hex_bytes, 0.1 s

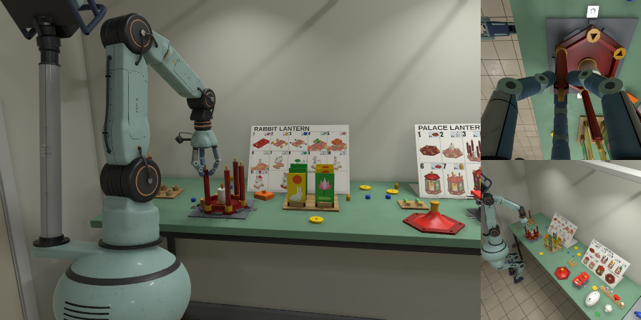R -135 314 1261, 0 100 -1, 67 1 74, 17, tips 0 -15 146, 14 8 146, -15 8 146. Base. Camera 1274, -1 21 98, 100 4 0

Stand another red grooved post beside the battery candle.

8008007F7800800800C8A8007A280184882C8007B782B800800800800
